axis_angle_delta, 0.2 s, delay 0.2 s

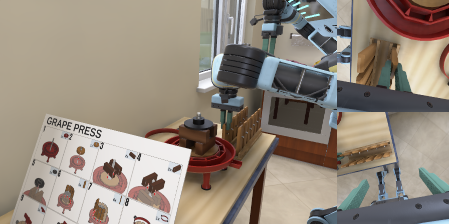R 412 -130 1175, 0 0 -100, 0 -100 0, 110. L 474 154 913, 0 1 -100, 100 1 0, 11. Base. Camera 149 1008 1264, 55 -78 -31, -82 -57 -1

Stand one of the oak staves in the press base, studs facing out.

right position: 0.0 0.0 0.0
left position: 0.0 0.1 3.2; rotation: -0.63 -0.63 -0.46 0.1; gripper: 0.0
base: 0.0 0.0 0.0
